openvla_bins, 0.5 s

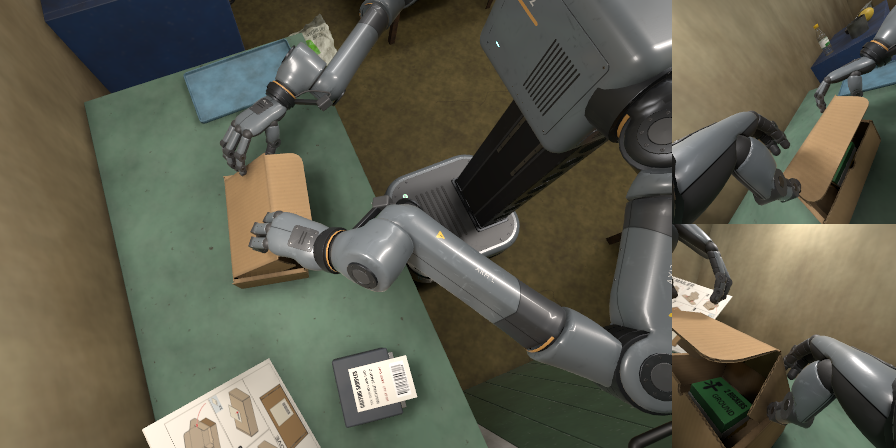R -172 -125 806, -21 80 56, -72 26 -64, 45, tips 17 16 124, 26 77 125, 6 78 125, -15 79 121. L -83 25 668, -23 20 95, 91 39 14, 46, tips 16 -15 123, 26 -78 125, 6 -78 125, -15 -78 121. Base. Camera 1657, -1 -29 -96

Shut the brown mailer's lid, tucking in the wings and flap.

128 128 128 128 128 128 117 128 128 128 128 128 128 128 128 128 128 128 128 121 68 154 128 92 39 122 128 128 128 128 128 128 128 128 128 128 128 128 128 128 128
